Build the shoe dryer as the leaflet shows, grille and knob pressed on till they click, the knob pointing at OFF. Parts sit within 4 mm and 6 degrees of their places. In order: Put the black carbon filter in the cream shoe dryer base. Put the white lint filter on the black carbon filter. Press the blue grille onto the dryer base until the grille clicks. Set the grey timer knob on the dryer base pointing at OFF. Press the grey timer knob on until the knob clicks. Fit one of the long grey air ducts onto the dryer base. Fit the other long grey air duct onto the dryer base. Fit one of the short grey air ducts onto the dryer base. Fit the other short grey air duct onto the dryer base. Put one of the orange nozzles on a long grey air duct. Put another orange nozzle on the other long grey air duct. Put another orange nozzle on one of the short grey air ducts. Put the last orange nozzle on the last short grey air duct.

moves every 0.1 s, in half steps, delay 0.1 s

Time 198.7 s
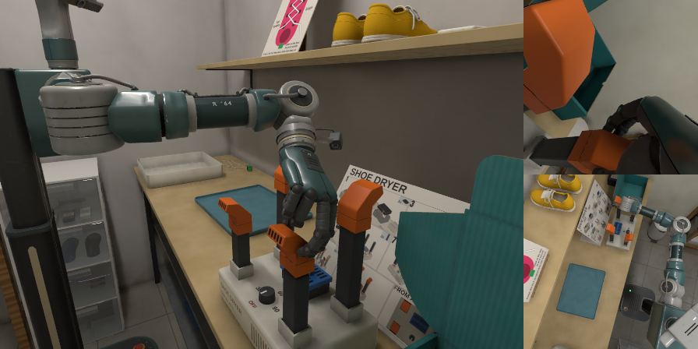C517 R511561356467593482548500412040t515518624i524573625m507573625r490543556l478542551e434514364

R497514500
R496516502
R497516503
R497514503
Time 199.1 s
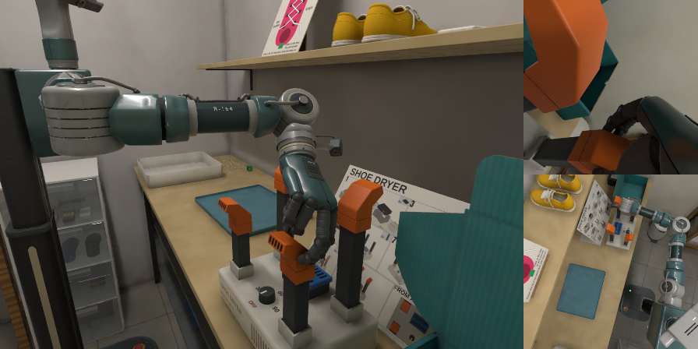C517 R511565356467593482548500412040t515518624i524573625m507573625r490543556l478542551e434514364

R497510500
R497508500
R496506502
R496504502
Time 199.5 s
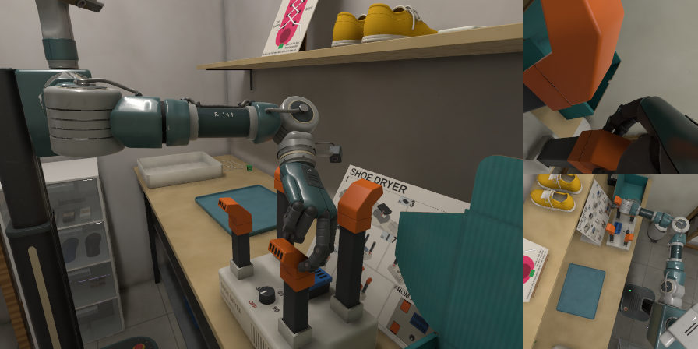C517 R511567356467593482548500412040t515518624i524573625m507573625r490543556l478542551e434514364

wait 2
Rt501510499i499495500m500495499
Rt500501500i500500501m500499500
Rt500499500i500501500m500501500
Rt500499500i500502500m500502500
Rt500498500i500502499m500502500
Rt500498500i500503500m500503500
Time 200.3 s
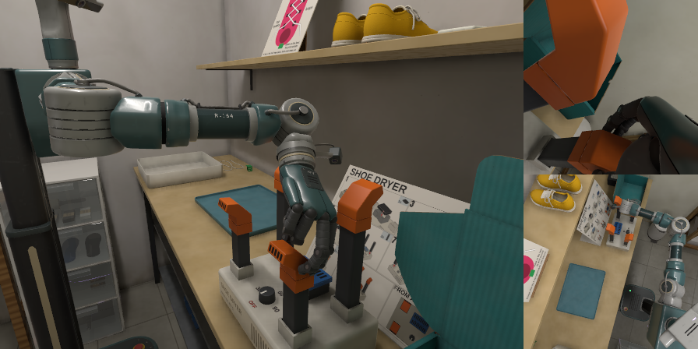C517 R511568356467593482548500412044t515516625i524574626m507575626r490543556l478542551e434514364

Rt500493500i500508500m500508500r500498503l500498503
Rt500489500i500513500m500513500r500499503l500499503
Rt500490500i500512500m500512500r500498506l500499503
Rl501498505
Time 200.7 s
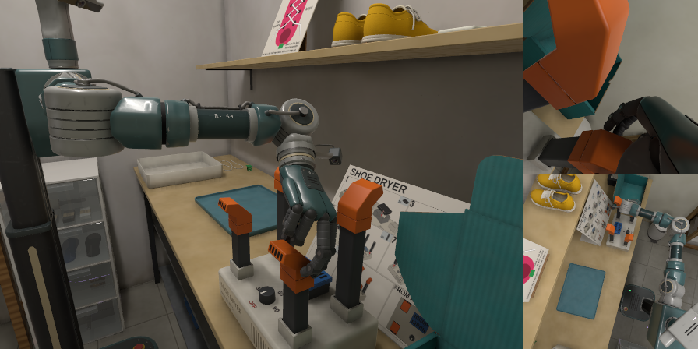C517 R511568356467593482548500412058t515510625i524583626m507583626r490542558l478541553e434514364

Rl501498505
Ri499501500r500500502
R502486504r500500502
R507466507r500500502l500500502
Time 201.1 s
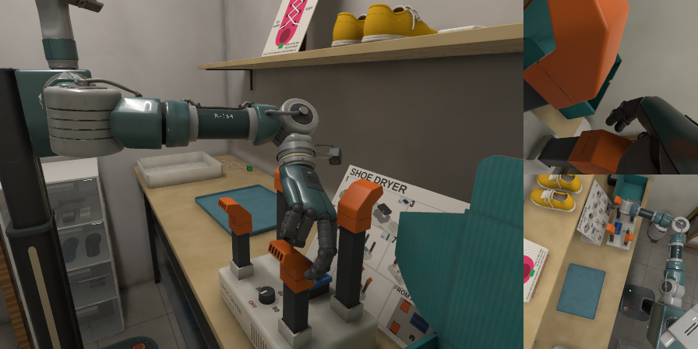C517 R511568356467593482548500412072t515503625i524590626m507590626r490541563l478539558e434514364

R503442508503498497500r500500502
R490418504505492491500
R474404498505488486500r500499501
R464402494505486483500e438442469
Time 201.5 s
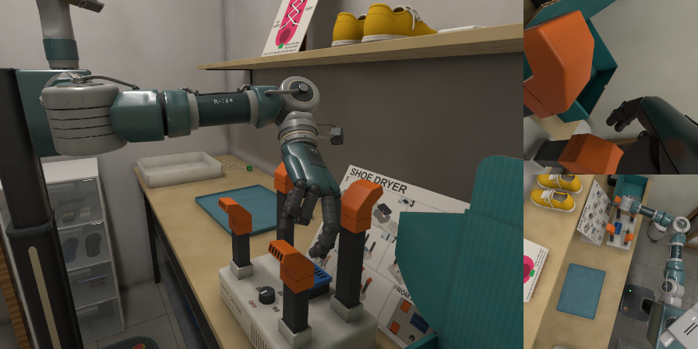C517 R512557357470594483550500413072t515503625i523590626m507590626r490541565l478539560e433512363

R460404493508484483500e433446472
R460408493508484483500
R464418494507486484500
R470434497507488487500
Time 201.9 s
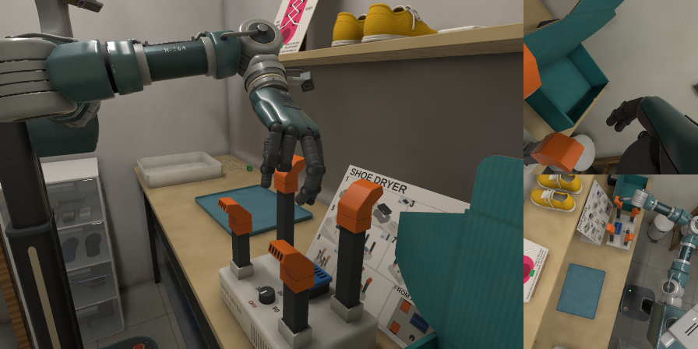C517 R505537355484597485559497420072t515503625i523590626m507590626r490540566l478539560e418500357

R480458498505492491500
R490482499
hold
hold
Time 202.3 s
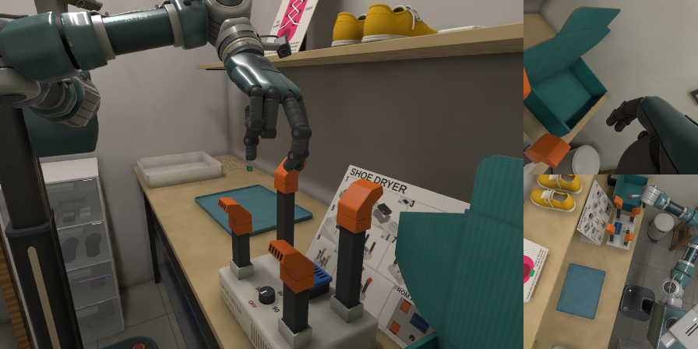C517 R501527354491599487564496423072t515503625i523590626m507590626r490540566l478539560e410495355

hold
R497498503
hold
hold
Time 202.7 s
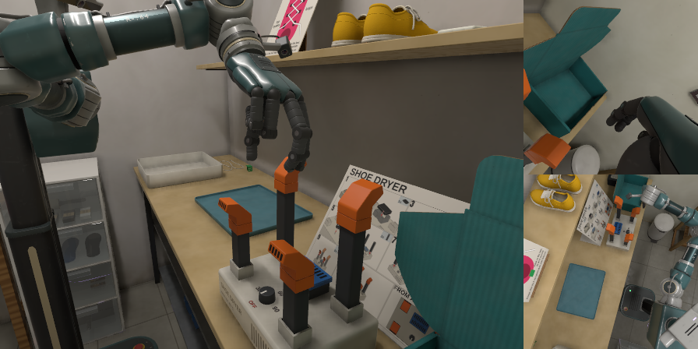C517 R501527354491599487564496423072t515503625i523590626m507590626r490540566l478539560e410495355

hold
hold
hold
hold
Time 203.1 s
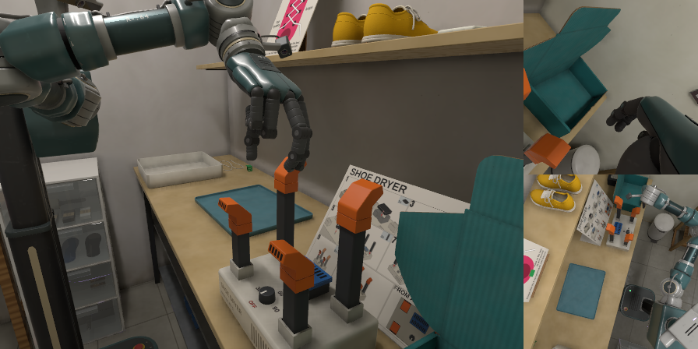C517 R501527354491599487564496423072t515503625i523590626m507590626r490540566l478539560e411496355

hold
hold
hold
hold
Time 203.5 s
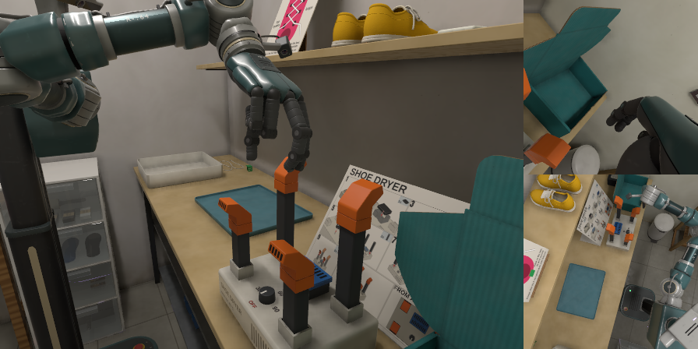C517 R501527354491599487564496423072t515503625i523590626m507590626r490540566l478539560e411496355

done
